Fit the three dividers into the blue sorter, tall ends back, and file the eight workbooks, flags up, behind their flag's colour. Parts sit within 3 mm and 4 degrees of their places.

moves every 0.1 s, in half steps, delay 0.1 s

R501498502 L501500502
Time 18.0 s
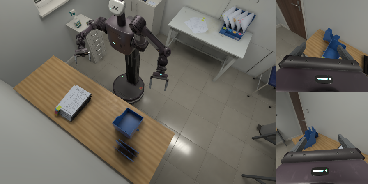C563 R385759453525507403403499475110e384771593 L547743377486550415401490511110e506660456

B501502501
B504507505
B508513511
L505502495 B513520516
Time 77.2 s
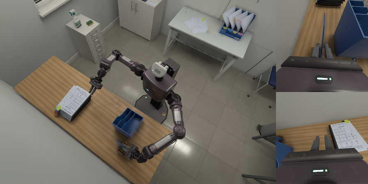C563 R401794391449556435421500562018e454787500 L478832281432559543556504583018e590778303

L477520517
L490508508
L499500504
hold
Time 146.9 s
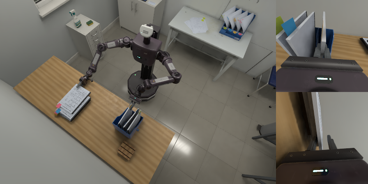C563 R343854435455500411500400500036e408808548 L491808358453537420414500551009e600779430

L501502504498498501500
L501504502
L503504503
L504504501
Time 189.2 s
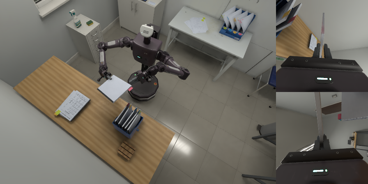C563 R448787424556454431538588473009e408810551 L491761400413526459461412527013e619776438

R503494505494500498500 L456512480
L463510484499500502500e469496486
R503494503 L476506490
L486502496
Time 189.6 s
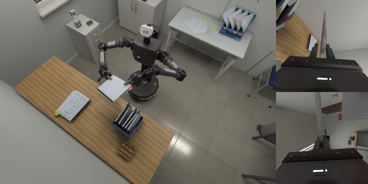C563 R448787424556454431538588472009e408810551 L481764395413525459462411527027e611775434

hold
L499498502
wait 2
L503498503500500500473
hold
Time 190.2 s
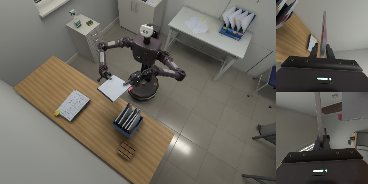C563 R448787424556454431538588472009e408810551 L479765395413525459462411527027e609775434

hold
hold
L501498502
hold
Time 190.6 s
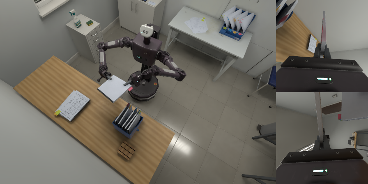C563 R448787424556454431538588472009e408810551 L479765395412525459462412527009e609775434

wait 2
R501496502500500500540
R501496502500500500540
R503498503498500499540
R503498503496500499540
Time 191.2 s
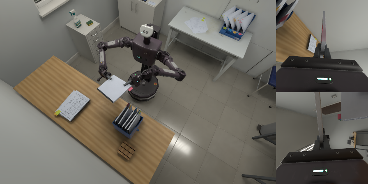C563 R448786424556455430538589473010e408809551 L479765395413525459462411526009e609775434

R501500502498500499540
R501500502500502500530
hold
R502500501500500500500
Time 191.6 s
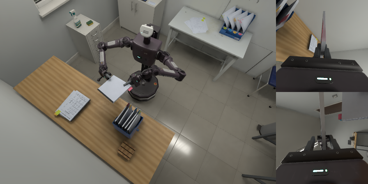C563 R448786424555454431538588472052e408810551 L479765395413527459460412527009e609775434

hold
R501498502
R497504512
R485514525
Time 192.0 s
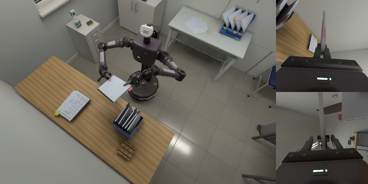C563 R448786424555454431538588472061e408810551 L479765395413527459460412527009e609775434

R468526545 L506492502496500501500
R452538564 L509484498489498495500
R438554562499512502500 L515472491478494488500
R431570544498532506500 L521460483470490482500
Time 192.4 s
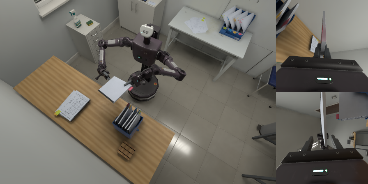C563 R439794435555454430538588472061e408809559 L481763394415528456456416531009e609774434

R431582519500548508500 L524444471465488476500
R436584492504554507500 L523426458462488472500
R439580472511556505500 L516412446461488467500
R442580460516556500500e501522480 L506402436462490465500e437424521
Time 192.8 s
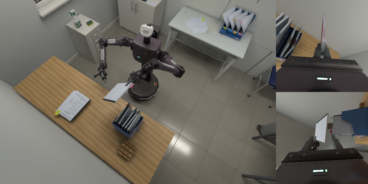C563 R424812436528458414521591463061e410809567 L485750386427533440435440547009e604763435

R443578456521554499500 L496402435464494462500
R442576452523552498500 L492406436467496460500
R442578452526550496500 L487420445470498463500
R440578451528548495500 L489436456473498468500
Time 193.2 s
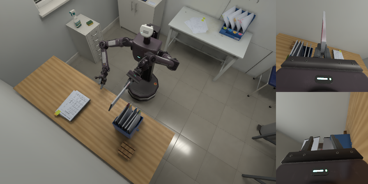C563 R410829427491473404509596472061e410815562 L484731372441538429419476554009e586746442

R436578452532546496500 L492454467479500476500
R431576455534544496500 L495470478486500484500
R433568464534538496500 L499482487490500491500
R436560475534532496500
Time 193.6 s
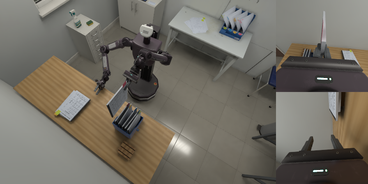C563 R395847417459496409505600493061e413823552 L481723365448539424417498556009e570738450

R446546486528522497500e503500464 L504494501
R462530494521514497500 L503496503498500501500
R477518500513508497500 L503496503
R490506499 L503496503
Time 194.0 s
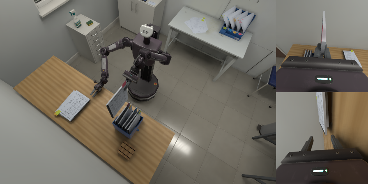C563 R384857414446514417508599511061e414823545 L481722365449539424417500556009e568738451

R498500499502500501500
hold
hold
hold
hold
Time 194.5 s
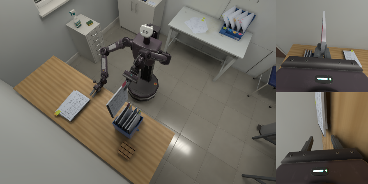C563 R383858413445515418508599513061e414823545 L481722365449539424417500556009e568738451

R490496483 L501516504496498499500
R477496461 L498540508494496498500
R470496449 L497566505
R470496447 L499582502496500501500
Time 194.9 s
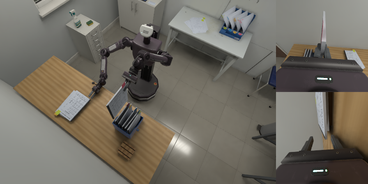C563 R379857408445515418508599513061e415824541 L480729365451538422416502554009e571739449

R474496456 L501594502498500499500
R479494468 L501600504498498499500
R485496479 L500602506e528538472
R491496485 L500604506e523536475
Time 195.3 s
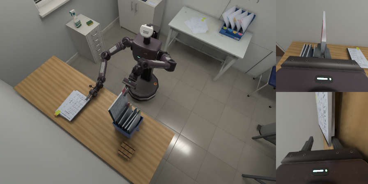C563 R374857398445515418508599513061e418825531 L479751365452537421415503553009e580747441

R498498493 L501604504
L499604502500498500500
L499604502
L499602504
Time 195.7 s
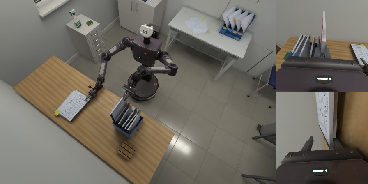C563 R373857397445515418508599513061e419825528 L479774365452538420415503552009e586755436

L503602503
L506598502499498502500e502536484
L506586500e497526489
L504568501e494524490
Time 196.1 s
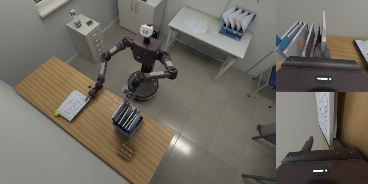C563 R373857397445515418508599513061e419825528 L479797365453538420414502552009e588764432

L501548502
L501532502
L503514503
L503502503
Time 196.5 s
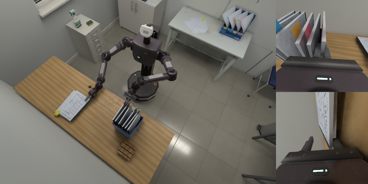C563 R373857397445515418508599513061e419825528 L479808365453538420414502552009e588768430

hold
hold
L501496502496500501500
hold
R501498502
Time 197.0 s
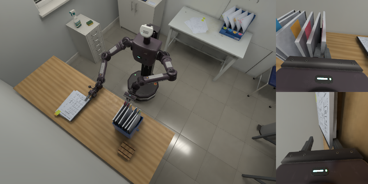C563 R372857397445515418508599513061e419825528 L479808365453538420414503551009e588768430

L501494502497500503500
hold
L504496501
hold
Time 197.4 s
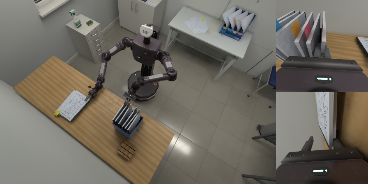C563 R372857397445515418508599513061e419825528 L479808365453537420414502552009e588769430

L503496503
L505498505498498499500
L507500506
L505502505
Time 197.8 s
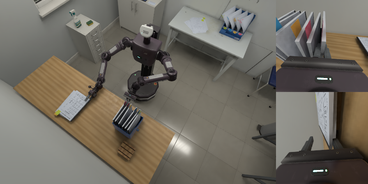C563 R372857397445515418508599513061e419825528 L479809365454538420414503551009e588769430

L503504503
L501504502500500500500
L501504502
L501504502
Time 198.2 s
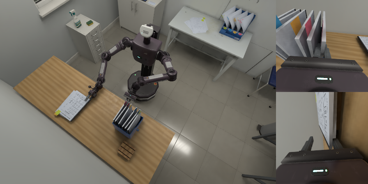C563 R372857397445515418508599513061e419825528 L480810366454538420414503551009e588769430

hold
hold
L502498501498500501500
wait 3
R501496502500500500460 L502500501500500500510
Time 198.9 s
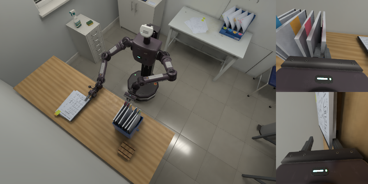C563 R372858397445515418508599513061e419825528 L480810366454537419414503551009e588769430

R501496502500500500460 L502500501500500500504
R502498501498500499460
R502498501500500500460
R501496502500500500460
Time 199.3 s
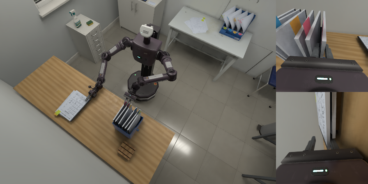C563 R372858397445515418509599513038e419825528 L480810365454537419414503551019e588769430

R501494502500500500469 L503496503
hold
hold
hold
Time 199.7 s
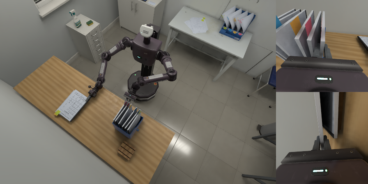C563 R372856397445514417508599512011e419825528 L480810366454537419414503551013e588769430

L503494505
R504504501505500497500 L506486510502500499500
L507476514
R503502503 L509468515
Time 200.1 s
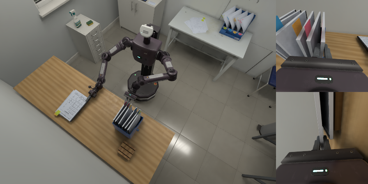C563 R372857397445512417507599510010e419826528 L480808367454539420414503551013e588769430

L511464515
L512464516
L514476510
L515490504
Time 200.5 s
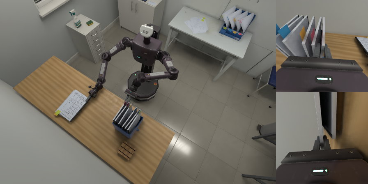C563 R372857397445511417506599509010e419826528 L482801370454538420414503551013e590766431

L512498501
hold
hold
hold
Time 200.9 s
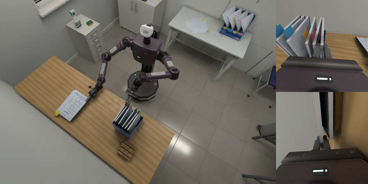C563 R372857397445511417506599510010e419826528 L484801370454539420414503551013e592766432

hold
R503480503501500498500
R503454503495500505500 L503500505
R503426505489498512500 L511498515
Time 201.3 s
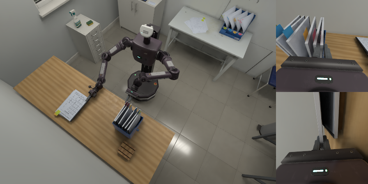C563 R372856397445510417506599508009e419826528 L484801370454539420414503551013e592766432

R504396509481492524500 L520496528
R515384531485482542500 L525494540
R526384550492476554500 L529494547502500501500
R532386560492476562500 L531490562507502504500e527492509
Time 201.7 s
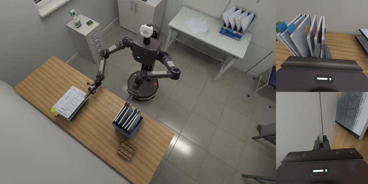C563 R375835401453493412485599500009e415821535 L488801376454539420414503551013e595766432

R540386562491478568500 L532480575516502510500e532488512
R548386560490484572500 L523464572529500522500e530492512
R553390557489492574500 L511450563539502531500e528496511
R558400546487496575500 L500438549544502536500
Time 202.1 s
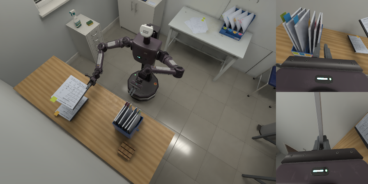C563 R384812415476472407440579491009e409811550 L493795391448545427415485551013e603764435

R561410535484500578500 L494430540542502538500
R563428520484504578500 L492424531539504541500
R560436509482508578500 L492420525536504544500
R561450495480510577500 L499420518532504545500
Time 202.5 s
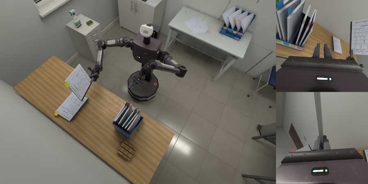C563 R396795421498455411406532486009e408806556 L491779399432547444427446542013e609764437

R560460485476510576500e500498451 L506422516527506546500
R557472473477512574500 L514432516522506543500
R555478465475514572500 L521446516515506537500
R550486459474514570500 L521462514509506527500
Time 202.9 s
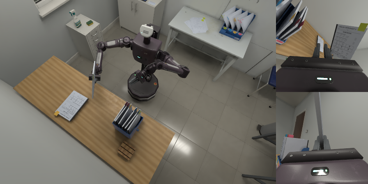C563 R409788417522447418405471493009e408805547 L492764402417533454451418531013e617770439

R546492456472512569500 L518476511506504518500e528514513
R541496453468510566500 L511488507501502511500
R537500452468510560500
R531500459471508548500 L501500502
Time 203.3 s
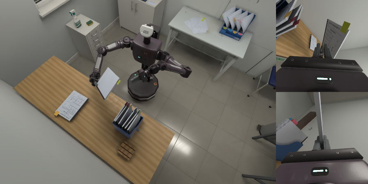C563 R418788408544448427430429509009e411806531 L495759404413524457462412528013e624773442

R525500467476506535500
R518500480482504522500
R511498488488502513500
R505496495493502504500
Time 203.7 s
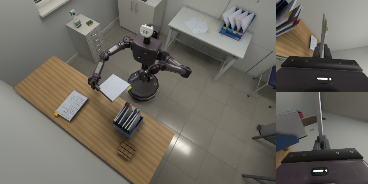C563 R423789399559453434459413526009e419808515 L495760404413524458462412529013e624774442

hold
R501494502499500496500
R501494504
hold
